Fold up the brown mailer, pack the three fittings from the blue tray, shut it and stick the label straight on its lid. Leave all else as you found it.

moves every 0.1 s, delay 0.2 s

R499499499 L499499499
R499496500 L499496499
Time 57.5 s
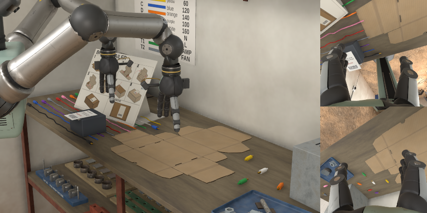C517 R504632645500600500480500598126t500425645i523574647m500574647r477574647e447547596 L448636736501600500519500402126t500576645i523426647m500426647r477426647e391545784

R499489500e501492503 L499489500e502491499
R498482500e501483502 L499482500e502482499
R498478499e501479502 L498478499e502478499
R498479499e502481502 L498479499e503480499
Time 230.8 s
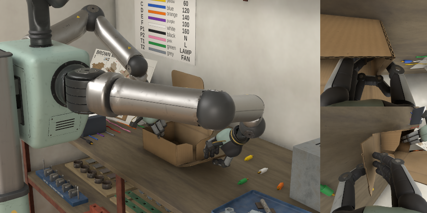C517 R539665649459567562463426556004t500483645i523505647m500505647r477510646e526591543 L496671718531590532442491581005t500516648i523494642m500494647r477525583e432563739

Rr500495500
Rt500504498i500498499m500499499r500499499
Rt500514494i500493497m500494497r500496497
Rt500524488i500488494m500488494r500491495
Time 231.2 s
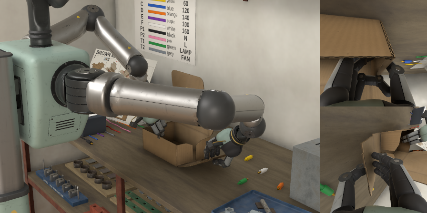C517 R539665649459567562463426556003t500483645i523504647m500504646r477506646e526591543 L496671718531590532442491581005t500516648i523494642m500494647r477525583e432563739

Rt500529483i500484491m500484492r500487493
Rt500527484i500483491r500489495
Rm500484492
hold
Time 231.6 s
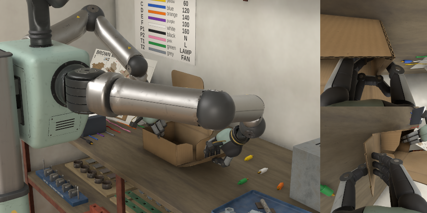C517 R539665649459567562463425556000t500488643i523503646m500503646r477503644e526591543 L496671718531590532442491581005t500516648i523494642m500494647r477525583e432563739

R499498501495500496500t500526485
R497497501489501492500e504486508 L498510499
R497496502485501490500 L498510498
R497496503483500489500
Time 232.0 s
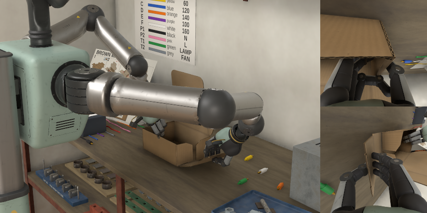C517 R539665649462571559461430559000t500488643i523503646m500503646r477503644e527591543 L496671718531590532442491581005t500516648i523494642m500494647r477525583e432563739

R497496503482500488500 L499510498
R497497503481500488500
R497498503482499488500 L498510498
R497498504483499488500
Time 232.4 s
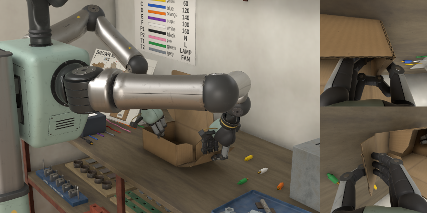C517 R538664650475588540452453574000t500487644i523503646m500503646r477503644e530584551 L496671718531590532442491581005t500516648i523494642m500494647r477525582e433563739

R497498505484500489500
R496499505484500489500e502478546
R496499506484500489500e498472550
R496499507485500490500e495474550 L498510499
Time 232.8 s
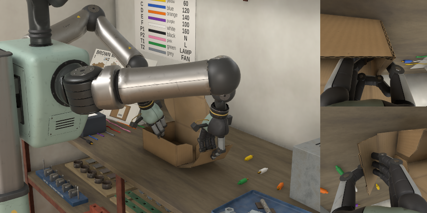C517 R537663652491599514447483583000t500487644i523503646m500503646r477503644e533574571 L496671718531590532442491581005t500516648i523494642m500494647r477525583e433563739

R495501507486500490500e492477550 L497510500
R494503507487499491500e489480551
R494503508488499492500e486482549
R494503509489500493500e485487546
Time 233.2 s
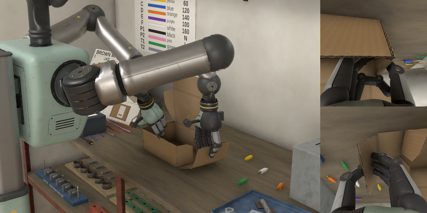C517 R535664654504600494446508584000t500487644i523503646m500503645r477503644e530564591 L496671718531590532442491581005t500516648i523494642m500494647r477525583e433563739

R495502507492500495500e490495531
hold
hold
hold
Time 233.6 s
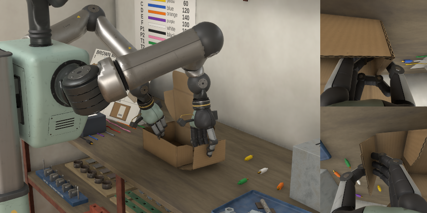C517 R534665657511598483447521582000t500487644i523502645m500502645r477502644e526561604 L496671718531590532442491581005t500516648i523494642m500494647r477525583e433563738

hold
hold
R500501501
hold
hold
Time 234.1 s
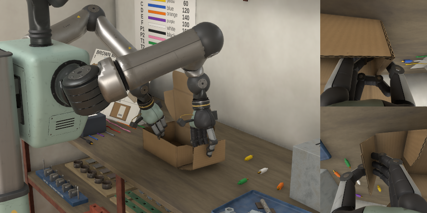C517 R534665657511598483447520582000t500487644i523502645m500502645r477502644e526561604 L496671718531590532442491581005t500516648i523494642m500494647r477525583e433563739

R499500499501500500500t500525486i500486493m500486493r500491496 L497511501
R499500497502500501500t500512495i500494497m500494497r500496498 L496512501
R500497496505500503500t500499500i500500501m500500501r500501500 L496513501
R501494496508499505500i500501500m500501500 L497514501
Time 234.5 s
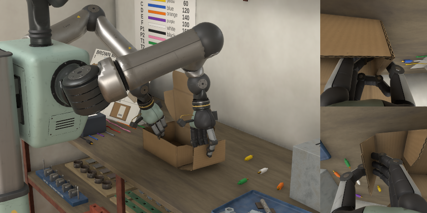C517 R534665656511598484447519583000t500487644i523502646m500502645r477502644e527561602 L496671718531590532442491581005t500516648i523494642m500494647r477525583e433563739

R502489497511499507500r500501500
R501485498513500508500t500501499i500501499m500501499r500501500
R501478499517499505500t500500499i500502500m500502500r500502500
R501474502521499500500t500495499i500507500m500508500r500507500 L497514500
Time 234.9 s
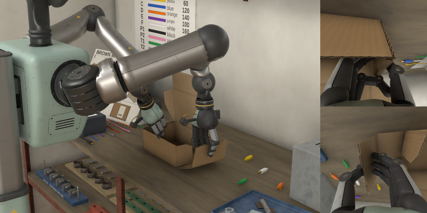C517 R534662655504600495446507584002t500484645i523504646m500503646r477503644e529561591 L496671718531589532442491581005t500516648i523494642m500494647r477525582e433563739

R503475509523498497500t500490500i500515501m500515501r500513502
R505482516521497496500t500485500i500517501m500517501r500517502
R510488517516498496500t500482500i500517501m500516501r500517502e498507477 L497514500
R514493515510499497500t500481499i500514500m500514500r500515501
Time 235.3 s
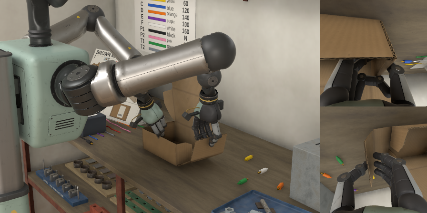C517 R535651657503596528443479580018t500477645i523513646m500513646r477512645e530564565 L496671718531590532442491581005t500516648i523494642m500494647r477525581e433563739

R517496512505499499500t500481498i500513500m500513500r500513500
R519498510t500484498r500512500
R519500510r500510500
R517501511t500497500r500506500
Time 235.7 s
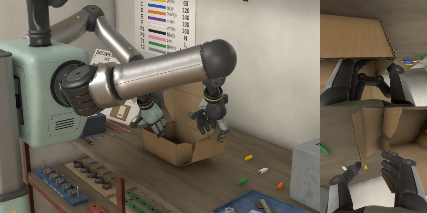C517 R542648663505591540441470575057t500456644i523531647m500530647r477530646e530565563 L496671718531590532442491581005t500516648i523494642m500494647r477525581e433563739

R516502514t500506502i500497500m500498500r500498500
R515503516t500520500i500493499m500493499r500491499
R514504517t500532496i500487497m500487497r500484497
R511505516t500535492i500486496m500485496r500484496e501498518
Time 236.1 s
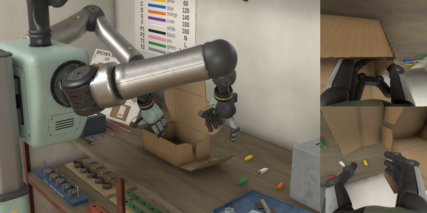C517 R550649668505591540441470575062t500453644i523532647m500532647r477535646e531566569 L496671718531590532442491581005t500516648i523494642m500494647r477525581e433563739

R506503511t500498501i500507501m500507501r500507501e500497512
Rr500515503e500499505
Rr500518503
Rt500492502r500514502
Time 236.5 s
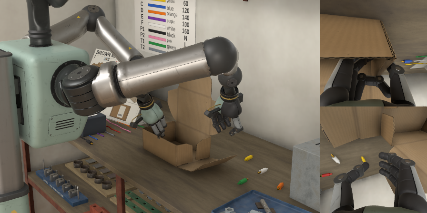C517 R554650673505591540441470575031t500476642i523526645m500525645r477525645e531566574 L496671718531589532442491581005t500516648i523494642m500494647r477525581e433563739

hold
Ri500501500
Ri500501500m500501500r500504500
Rr500503500
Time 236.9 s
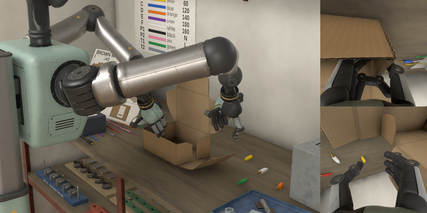C517 R554650673505591541441470575051t500464645i523533647m500534646r477538647e531566574 L496671718531590532442491581005t500516648i523494642m500494647r477525581e433563739

R498500500r500502500
R492497494r500501499
R486495488500501500500r500500499
R481495484
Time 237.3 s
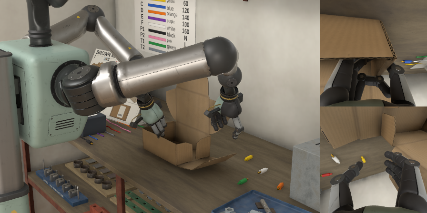C517 R552650671505591540441470575052t500464645i523534647m500534646r477538647e531565572 L496671718531590532442491581005t500516648i523494642m500494647r477525581e433563739

R480497481500500502500r500499500
R483500474500499507500 L497513500
R487503467501498513500r500497500 L497512499
R493508462503498517500 L497511499
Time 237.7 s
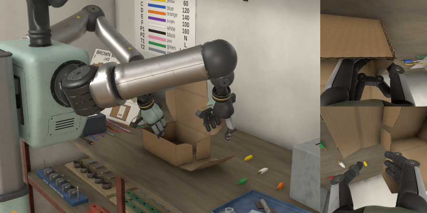C517 R545648664504591541442468575052t500464645i523534647m500534646r477537646e530566565 L496671718531590532442491581005t500516648i523494642m500494647r477525581e433563739

R498512461505498518500
R504518465507498517500e492518469
R508523471508498515500e494517478 L497511500
R510525475509499514500 L497511500
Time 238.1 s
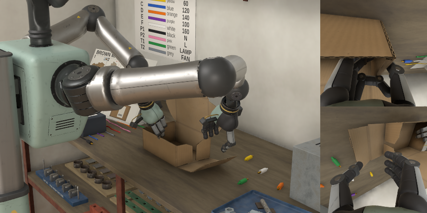C517 R542652648481586546450451571052t500464645i523534647m500534646r477535646e527573548 L496671718531590532442491581005t500516648i523494642m500494647r477525582e433563739

R510524478508499512500
R506515487505500506500
hold
R498499501500500500500
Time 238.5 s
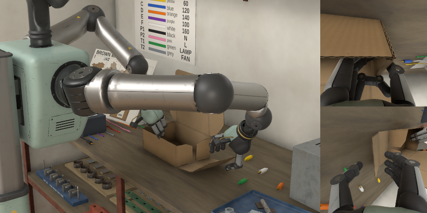C517 R546663637464574557460433563052t500464645i523534647m500534646r477535646e525582540 L496671718531590532442491581005t500516648i523494642m500494647r477525582e433563739

R499499502
R500500501
R499500501t500502500i500498500m500498500r500498500
R494499503500501500500t500505500i500495500m500495500r500495500
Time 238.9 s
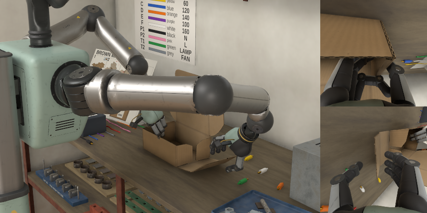C517 R546663637464574557460433563052t500464645i523534647m500534646r477535646e525582540 L496671718531590532442491581005t500516648i523494642m500494647r477525582e433563739

R490499506t500505500
R490503509500501500500t500505500i500495500m500495500r500495500
R492507510t500505500i500495500m500495500r500495500
R493508509t500506500i500495500m500495500r500495500
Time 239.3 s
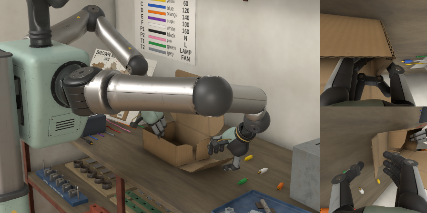C517 R544663639465574557460433563045t500468645i523530647m500530646r477531647e524582539 L496671718531590532442491581005t500516648i523494642m500494647r477525582e433563739

R495507509t500506500i500495500m500495500r500495500
R495507509t500506500i500495500m500495500r500495500
R495506508t500506500i500495500m500495500r500495500
R495505507t500506500i500495500m500495500r500495500
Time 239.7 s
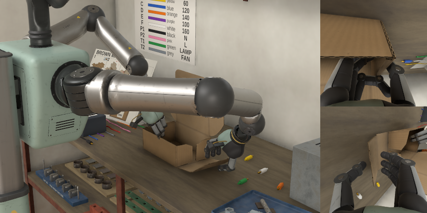C517 R541667643465574557461433563031t500475645i523524647m500524646r477525647e526584542 L496671718531590532442491581005t500516648i523494642m500494647r477525582e433563739

R496505506t500506500i500495500m500495500r500495500
R497504505t500506500i500495500m500495500r500495500
R497503505t500506500i500495500m500495500r500495500
R497502504t500506500i500495500m500495500r500495500
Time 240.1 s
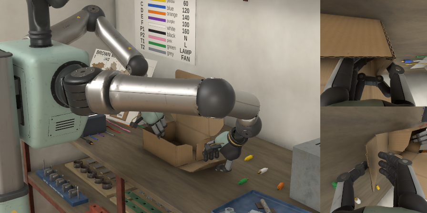C517 R540669645465574557461433563019t500481645i523518647m500518646r477519647e526585543 L496671718531590532442491581005t500516648i523494642m500494647r477525582e433563739

Rt500506500i500495500m500495500r500495500
R499500501t500506500i500495500m500495500r500495500
Rt500506500i500495500m500495500r500495500
R499500501t500506500i500495500m500495500r500495500
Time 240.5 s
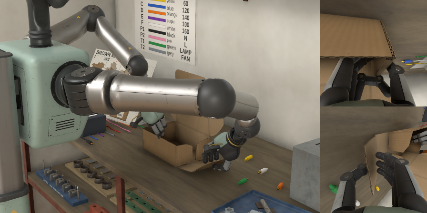C517 R539669646465574557461433563007t500487645i523512647m500512647r477513647e527585544 L496671718531590532442491581005t500516648i523494642m500494647r477525582e433563739

R499500502498500499500t500505500i500495500m500495500r500495500
R498499503493500496500t500501500i500494500m500495500r500495500
R497499505488500493500t500508496i500496498m500497498r500497498
R496499507485500490500t500520489i500491495m500491495r500491495
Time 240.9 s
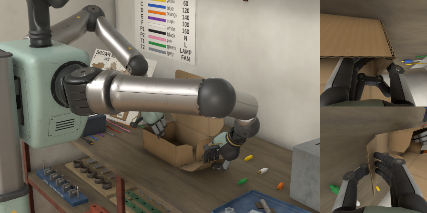C517 R539670646467577554459437566000t500490646i523508647m500508647r477509647e527584545 L496671718531590532442491581005t500516648i523494642m500494647r477525582e433563739

R495499508483500489500t500531481i500486493m500486493r500487493e508478532 L497511500
R495498509482500489500t500531479i500484492m500485493r500485493e508476540
R494498510482500489500t500530480
R493499511483500489500
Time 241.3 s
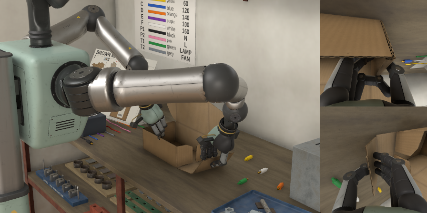C517 R537669649479592533452461578000t500493645i523507646m500508646r477508646e531575558 L496671718531590532442491581005t500516648i523494642m500494647r477525582e433563739

R493499511484500489500
R493499512484500490500
R492499513485500491500
R492499513487500492500
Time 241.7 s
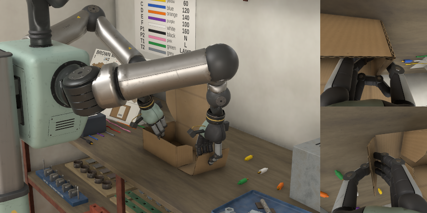C517 R535669652494599510448488585000t500493644i523507646m500508646r477508646e532568577 L496671718531589532442491581005t500516648i523494642m500494647r477525582e433563739

R493499511489500493500
R496500507493500496500
hold
Rt500528482m500484492r500484492
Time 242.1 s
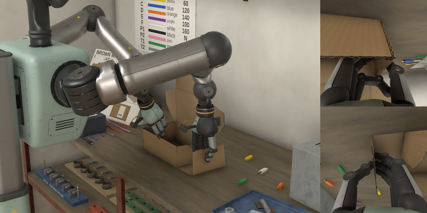C517 R533669656504600494447507585000t500494644i523507646m500508646r477508646e530565594 L496671718531589532442491581005t500516648i523494642m500494647r477525582e433563739

hold
R499499501t500526484i500485493m500485493r500485493
R500495500501500501500t500522487i500487494m500487494r500487494
R500491500502500501500t500520489i500488494m500489495r500489495
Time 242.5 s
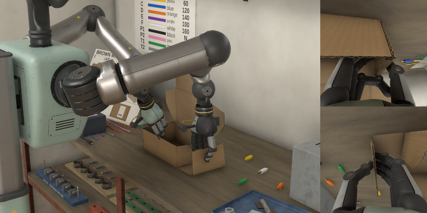C517 R533669656504600494447507585000t500493644i523507646m500508646r477508646e530565594 L496671718531589532442491581005t500516648i523494642m500494647r477525582e433563739

R500486500502500501500t500518491i500489495m500490496r500490496
R499483502501500501500t500517491i500490495r500491496
R497481505t500516492i500491496m500491496
R494480509t500515492e495487506
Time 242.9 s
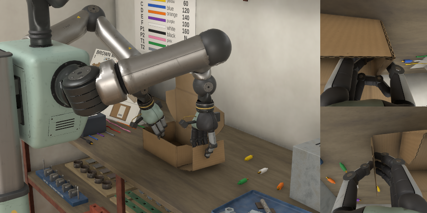C517 R533664655503600497447504585000t500493644i523508647m500508646r477508646e530563591 L496671718531589532442491581005t500516648i523494642m500494647r477525582e433563739

R492481513t500515493r500492497e494487512
R490482516498500499500t500514493m500492496e492487519
R488484519497500498500e488484526
R486486522496500498500e483482533
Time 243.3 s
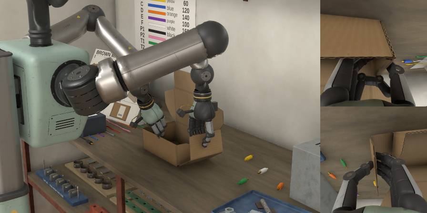C517 R531656659503600496447504585000t500493644i523508647m500508646r477509646e528558592 L496671718531590532442491581005t500516648i523494642m500494647r477525582e433563739

R485489524494500497500i500492496e480485540
R485492525493500495500t500513494e476487545
R485496525492500495500i500491496e472489547
R485498524493500495500e471494545
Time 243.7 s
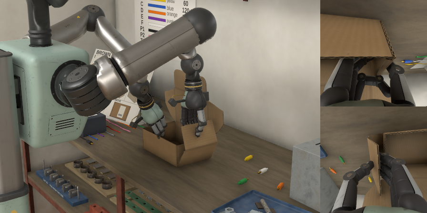C517 R524650670508599487448515584000t500493644i523508647m500509646r477509647e519550611 L496671718531590532442491581005t500516648i523494642m500494647r477525582e433563739

R487501521494500496500e471496540
R490502516495500497500e474497532
R495501509497501498500
hold
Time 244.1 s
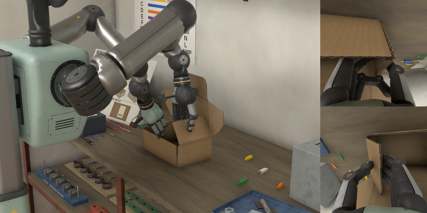C517 R519650678514596477449527582000t500493644i523508647m500509646r477509647e507547628 L496671718531590532442491581005t500516648i523494642m500494647r477525582e433563739

hold
hold
hold
R503500498501498501500t500511495i500492496
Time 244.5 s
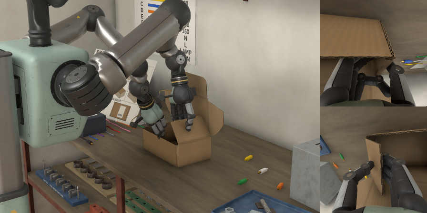C517 R518650679515596476450528582000t500493644i523508647m500509646r477509647e505547629 L496671718531590532442491581005t500516648i523494642m500494647r477525582e433563739

R506499495502497502500t500505498i500496498m500496498r500496498
R509498490505498503500t500499500i500500499m500501500r500501500
R512496485509499506500i500501500
R515495480512500508500t500499500r500501500
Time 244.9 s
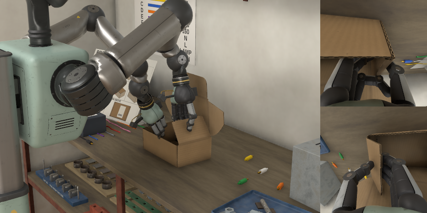C517 R520650677513597480447524581000t500493644i523510647m500510647r477510647e509546624 L496671718531590532442491581005t500516648i523494642m500494647r477525582e433563739

R516495477513500509500t500499500m500501500r500501500
R515495477514500509500t500498500i500501500m500502500r500502500
R513493479513500509500t500493500i500505500m500505500r500505500e520505442
R510491483512500508500t500489500i500508500m500508500r500508500e513505451
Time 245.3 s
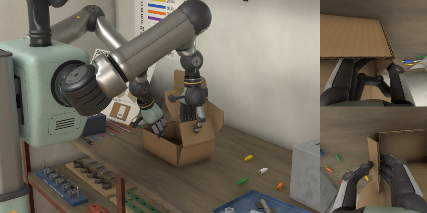C517 R526648668501600499445502584003t500490645i523510647m500511647r477511647e521546600 L496671718531590532442491581005t500516648i523494642m500494647r477525582e433563739

R508489487511500508500t500491500m500506500r500506500e509506456
R509485486512502508500t500495500m500503500
R512483483514504509500
R515491476515508509500
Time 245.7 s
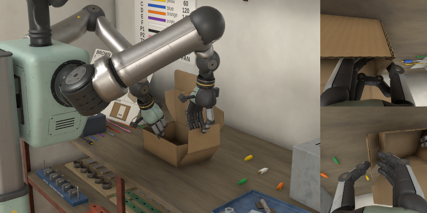C517 R530642662490598517447480583019t500481645i523518647m500518647r477518647e525549578 L496671718531590532442491581005t500516648i523494642m500494647r477525582e433563739

R518501470514513507500e503536435
R519506468513516506500
R518506470512516506500
R511504482507510504500
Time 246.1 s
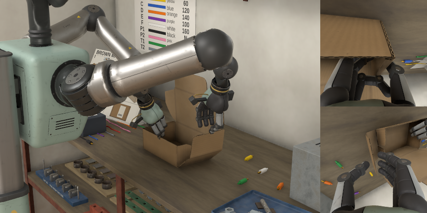C517 R538641650485590541465457583019t500481645i523518647m500518647r477518647e525562550 L496671718531590532442491581005t500516648i523494642m500494647r477525582e433563739

hold
hold
R499499502500500500500
hold
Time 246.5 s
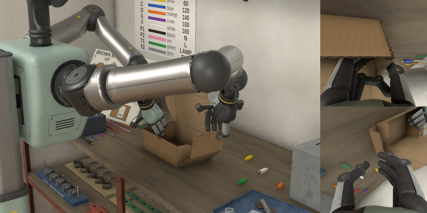C517 R541642645485587548474450583019t500481645i523518647m500518647r477518647e523567542 L496671718531590532442491581005t500516648i523494642m500494647r477525582e433563739

hold
hold
hold
hold
